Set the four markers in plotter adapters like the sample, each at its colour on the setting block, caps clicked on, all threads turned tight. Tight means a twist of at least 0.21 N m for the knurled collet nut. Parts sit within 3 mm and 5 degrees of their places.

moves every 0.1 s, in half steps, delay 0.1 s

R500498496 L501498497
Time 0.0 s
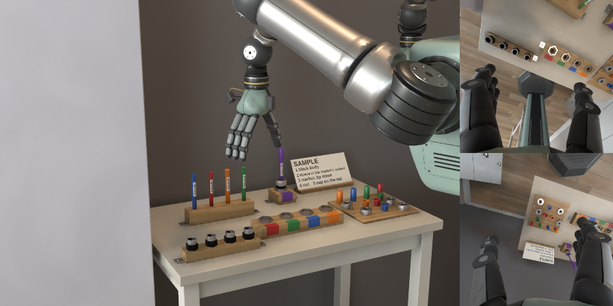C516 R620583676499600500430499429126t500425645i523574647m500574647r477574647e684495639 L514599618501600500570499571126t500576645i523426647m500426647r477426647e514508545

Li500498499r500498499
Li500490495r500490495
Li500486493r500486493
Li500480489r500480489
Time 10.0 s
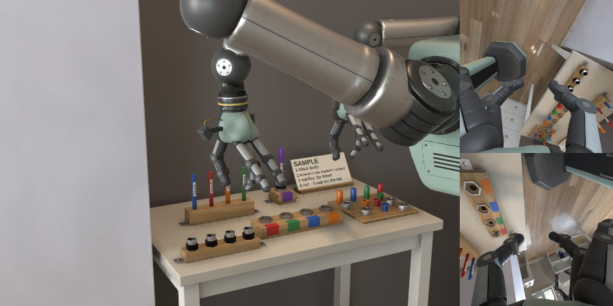C516 R569606627484589457553471421042t500469645i523600632m500529647r477600632e656533663 L501599550503600497429505571041t500530645i523398629m500471646r477398629e495509481

R503492514523482493500e460438481
R507490517523484493500e466442479
R507488519521486494500e470446477
R509486522521488494500e474448476
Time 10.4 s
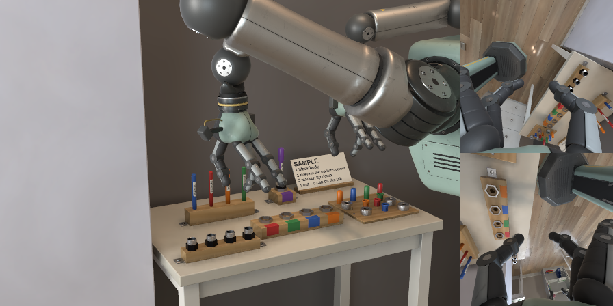C516 R569605630493596471563482425042t500469645i523600632m500529647r477600632e648520659 L501599550503600497429505571041t500530645i523398629m500471646r477398629e495509481

R509486524519490495500e478452476
R509486524518492495500e481458478
R509486522516494496500e483464479
R508488521513494495500e486468480
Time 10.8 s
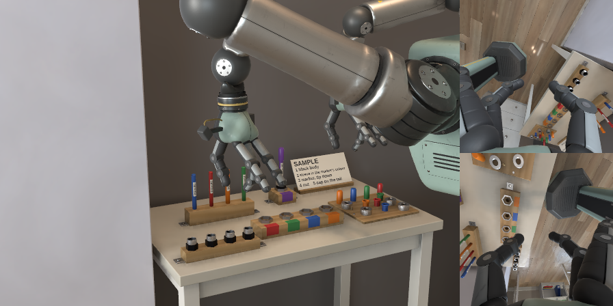C516 R571602635499599485568490428042t500469645i523600632m500529647r477600632e644509654 L501599550503600497429505571041t500530645i523398629m500471646r477398629e495509481

R508488516511496496500e486474482
R508488514509498496500e490478485
R507492512507498497500e491484488
R505494507506498500500e493490492
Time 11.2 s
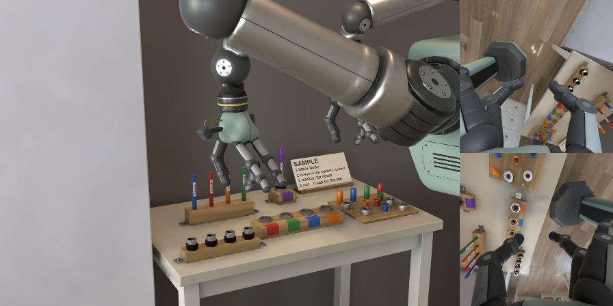C516 R573600640503600494570494429042t500469645i523600632m500529647r477600632e642503650 L501599550503600497429505571041t500530645i523398629m500471646r477398629e495509481

R503496503 L502498499
hold
hold
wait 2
B501500499
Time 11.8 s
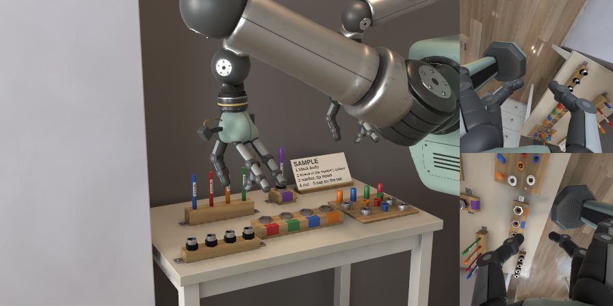C516 R573599641503600497571495430042t500469645i523600632m500529647r477600632e642501649 L501599550503600497429505571041t500530645i523398629m500471646r477398629e495509481

B505501491
B512503476
B521505459
R500502504 B529507446
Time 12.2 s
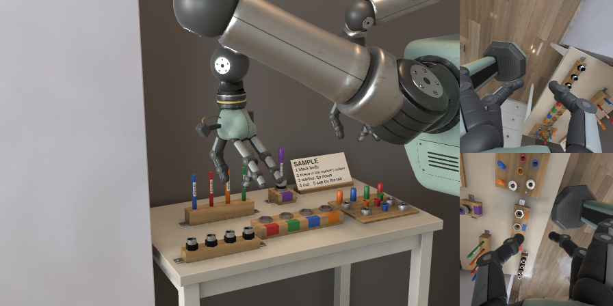C516 R576598645503600497568496426042t500469645i523600632m500529647r477600632e644501650 L500598557503600497433504574041t500530645i523398629m500471646r477398629e492509487

B534508437
B535507436
B534507436
B530506443
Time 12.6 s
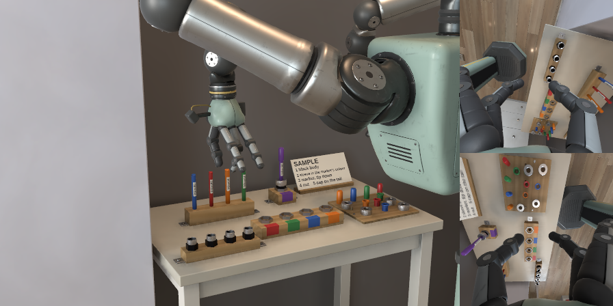C516 R587599662502600496552495415042t500469645i523600632m500529647r477600632e655501653 L496599590503600496448505585041t500530645i523398629m500471646r477398629e476509520

B523505455
B516504470
B506502487
hold
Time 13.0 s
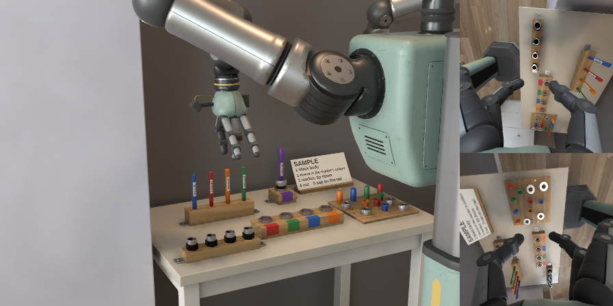C516 R597599671501600495542495409042t500469645i523600632m500529647r477600632e664501653 L497599611502600495459505591041t500530645i523398629m500471646r477398629e468509547

hold
hold
hold
hold
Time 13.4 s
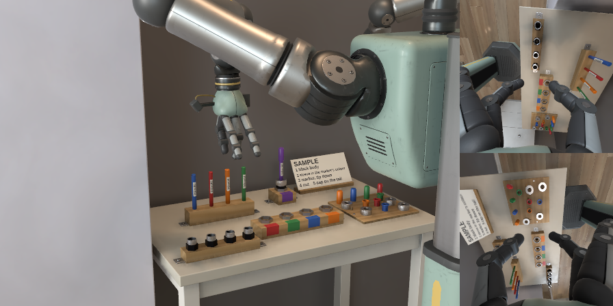C516 R597599669501600496542496409042t500469645i523600632m500529647r477600632e664501653 L498599609502600496459504591041t500530645i523398629m500471646r477398629e468509547

hold
hold
hold
hold
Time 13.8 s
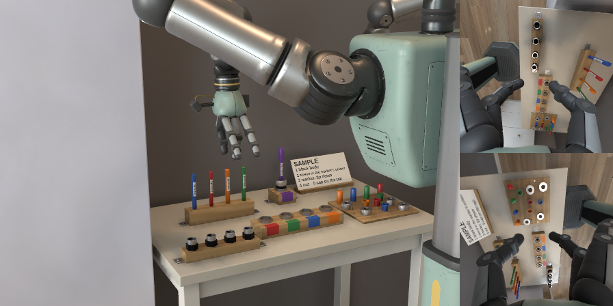C516 R597599670502600496542495409042t500469645i523600632m500529647r477600632e664501653 L497599610502600496459505591041t500530645i523398629m500471646r477398629e467509548

hold
hold
hold
hold
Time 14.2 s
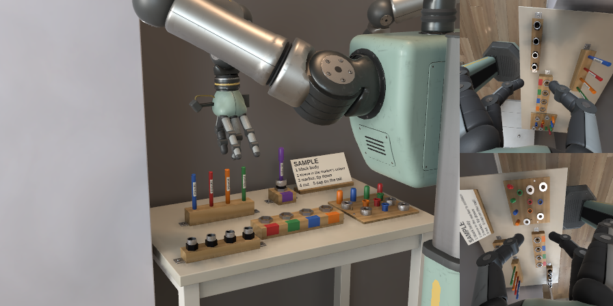C516 R597599670502600496542495409042t500469645i523600632m500529647r477600632e664501653 L497599610502600496459505591041t500530645i523398629m500471646r477398629e467509547

R504516500500494500500t500503500i500503498m500497500r500503498 L493514492500494500500t500498500m500502500
R506538504500488500500t500503499m500495499 L482532486500488500500t500497500i500501501m500506499r500501501
R507562508499480498500t500514496i500500499m500479493r500500499e489540526 L468554478499480498500t500487497i500504504m500521494r500504504
R510578509499472498500t500503500i500501499m500498500r500501499e489554532 L459570473499472498500t500499500i500499500m500501500r500499500
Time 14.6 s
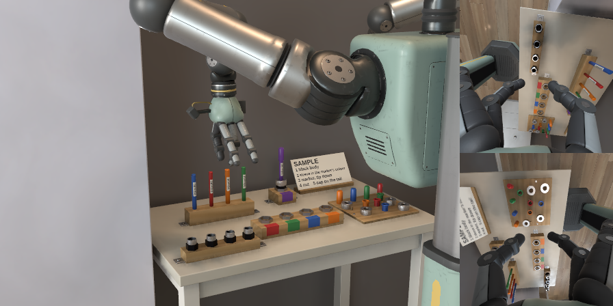C516 R597605671502600496547495412036t500472645i523602630m500525646r477602630e663503654 L495604608503600496453505588036t500529644i523398629m500475646r477398629e466511546

R513590510497470499500t500507499i500499500m500490498r500499500e490568536 L454580469498468501500i500499499r500499499
R513592510499470498500t500497502i500502499m500508503r500502499e489566532 L454578469498468501500m500490503
R517596511499468498500e488574530 L455580466500468500500t500503501
R514590509500468500500t500497501e490572525 L455578468500470500500i500497497r500497497e480562471
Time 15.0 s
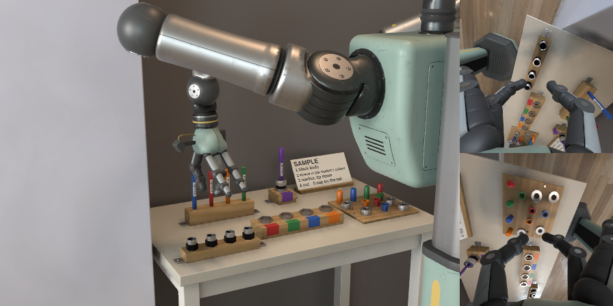C516 R600625673505600495566493426025t500477644i523602629m500519645r477602629e661517662 L484622602505600495433507574034t500527644i523400631m500475646r477400631e461522541

R512578508500472500500e488556518 L459568471500474500500e484556476
R509564507500478500500 L467556476500478500500e490546480
R507546506500484500500 L478540483500484500500e493534488
R508528503500490500500e494526507 L487524490500490500500e498524494
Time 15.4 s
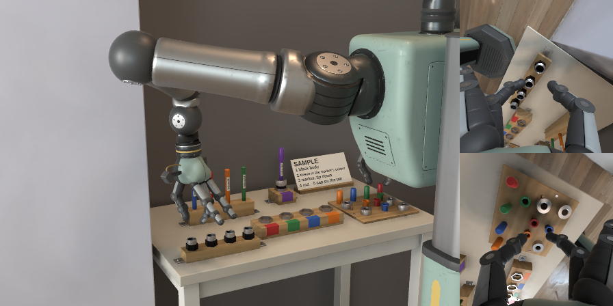C516 R602641675506600495580492440031t500475645i523603629m500524646r477603629e659529666 L475636596506600495421508560036t500528645i523400631m500474647r477400631e458534534

R504514500e501520504 L494510496500494500500
L501502497
R502496499500500500500
hold
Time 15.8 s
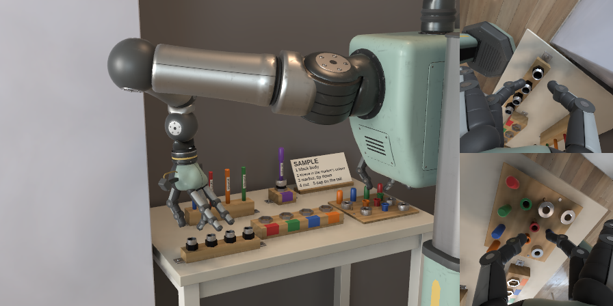C516 R602644676506600495581492442032t500475645i523603629m500524646r477603629e659532666 L474639595506600495418508557036t500528645i523400631m500474647r477400631e457537533

hold
hold
R502500499
R503500501 L504498500
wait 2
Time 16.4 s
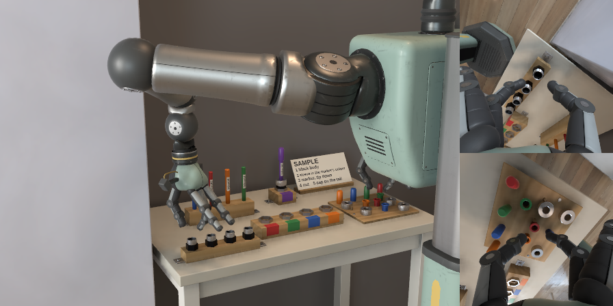C516 R602644676507600495581492443032t500475645i523603629m500524646r477603629e659532666 L474639595506600495418508557036t500528645i523400631m500474647r477400631e457537533

hold
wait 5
R504512499 L500512500
R504528499 L500530500
R502540499 L499542498e497528508
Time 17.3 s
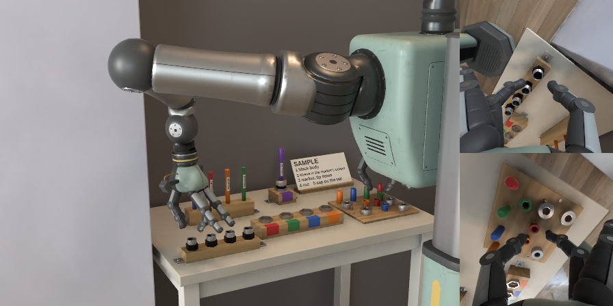C516 R603646676507600495581492442032t500475645i523603629m500524646r477603629e659533667 L474641596507600495418508557036t500528645i523400631m500474647r477400631e457537534

R502540499 L499544498e496536506
R503534497e498536505 L501538497500498500500e497528508
R501522497e501534504 L502526499e497514510
R504512499e501520502 Le500512504
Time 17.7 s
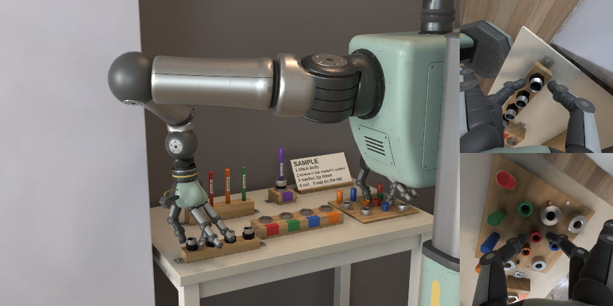C516 R602654676507600495581492443032t500475645i523603629m500524646r477603629e657539668 L474650595507600495418508557036t500528645i523400631m500474647r477400631e456543535

L502500499
hold
L502498499
Rt500499500
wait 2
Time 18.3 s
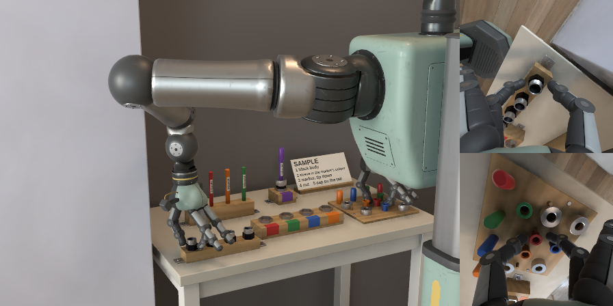C516 R602655676507600495581492442031t500475645i523603629m500524646r477603629e658541668 L474651595506600495418508557036t500528645i523400631m500474647r477400631e456545535

Lt500497500i500498498m500503500r500498498
Lt500495500m500505500
Rt500499501
Lt500495500m500505500
Lt500495500m500505500
Lt500501500m500505500
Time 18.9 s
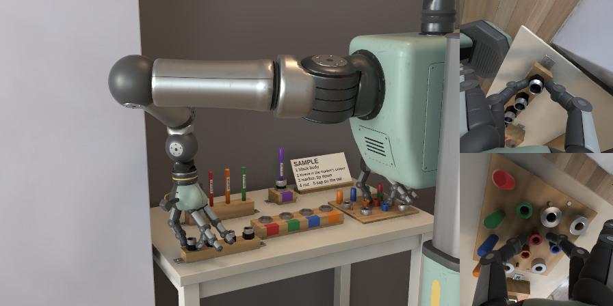C516 R602655676507600495581492442031t500475645i523603629m500524646r477603629e658541668 L474651595506600495418508557026t500523645i523400632m500479647r477400632e456545535

Rt500498500 Lt500502500m500502500
L502496499t500496499i500498498m500506498r500498498
L500488500t500491498i500501500m500512496r500501500
L500478500t500488496i500504503m500516493r500504503
L502466499i500506504m500515494r500506504
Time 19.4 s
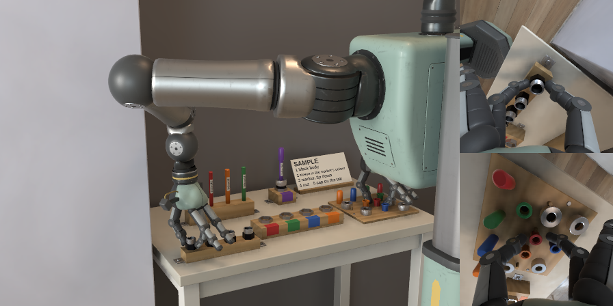C516 R602655676507600495581492442032t500474645i523603629m500524646r477603629e658541668 L474650595507600495418508557022t500522645i523402633m500482646r477402633e456545535

L505458502t500489497i500505503m500516494r500505503
L519448516499502498500i500502502r500502502
L538442532496502495500e503470542
L557450547495500493500i500499499r500499499e510468569
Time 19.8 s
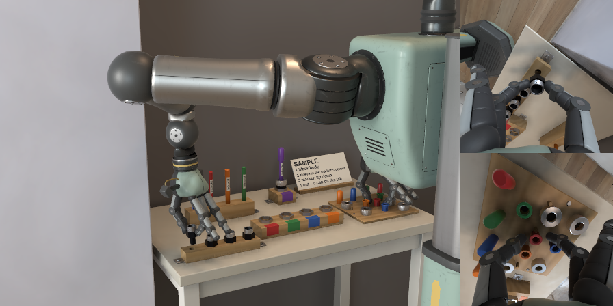C516 R602655676507600495581492442032t500474645i523603629m500524646r477603629e658541668 L475641597507600495418508557020t500521645i523412641m500483646r477412641e457542534

Rt500501500 L569460561495500493500
Rt500501500 L572474564495500493500i500502501r500502501
L574478564495500491500i500504502r500504502
L577482565495500491500e529476592
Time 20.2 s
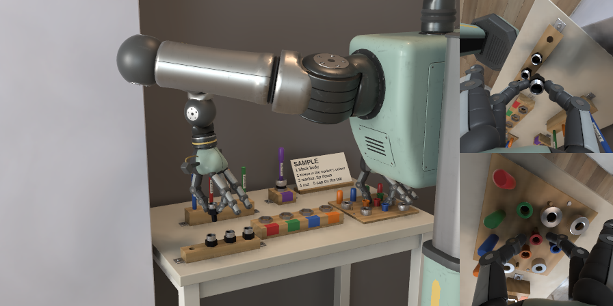C516 R602655676506600495581492443032t500474645i523603629m500524646r477603629e658541668 L489633609512599492419514557020t500521645i523412640m500482646r477412640e459536550

L575484565495500493500i500504502r500504502e538468593
L575484565495500493500i500505502r500505502e540478587
L573486562495500493500e543492582
L565490556495500493500i500505502r500505502
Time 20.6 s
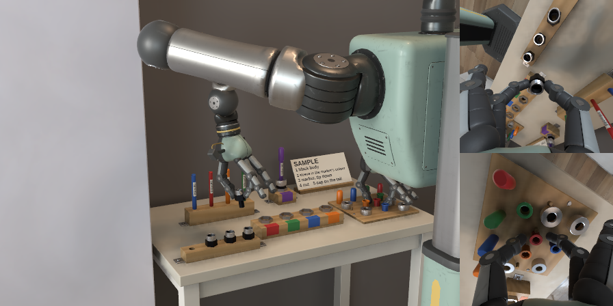C516 R602655676506600495581492443032t500474645i523603629m500524646r477603629e658541668 L505629624517598487420522556020t500521645i523417643m500482646r477417643e467531570

L552492544498500494500
L538494530499500496500
L524494518499500496500
L512496508
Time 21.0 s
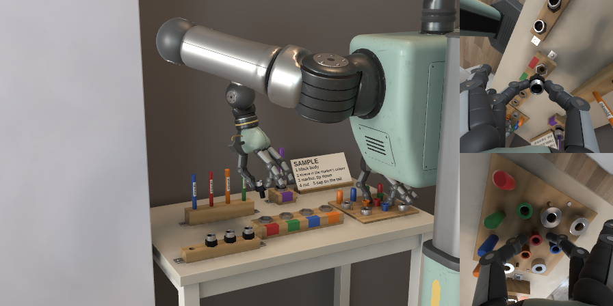C516 R603655676506600495581492443032t500474645i523603629m500524646r477603629e658541668 L517628635521596484421526555020t500521645i523421644m500482646r477421644e474531582

L503498501502500499500
hold
hold
hold
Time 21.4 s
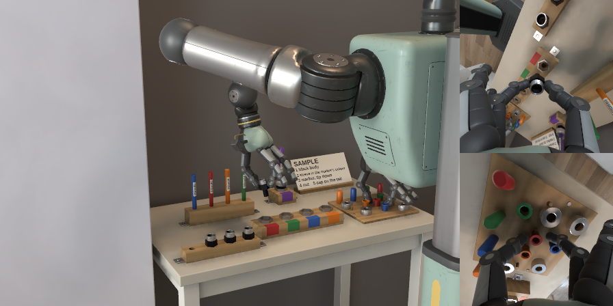C516 R603655676506600495581492442032t500474645i523603629m500524646r477603629e658541668 L519627636522596484421527556020t500521645i523421644m500482646r477421644e475532583

hold
L499498496
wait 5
Rt500500501
hold
hold
L501520497501500502500
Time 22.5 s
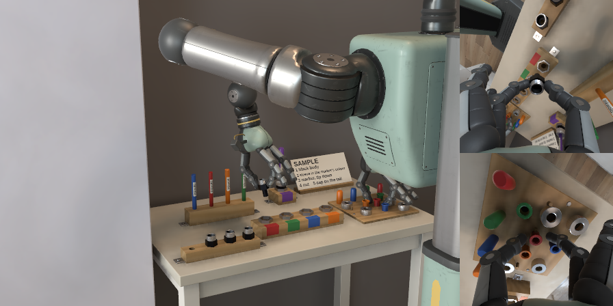C516 R603655676506600495581492442032t500475645i523603629m500524646r477603629e658541668 L518627636522596485421527556020t500521645i523421644m500482646r477421644e475532583

L503542497501500504500
L503558497504500505500
L503560497504500505500
Rt500499499 L504552494503500503500
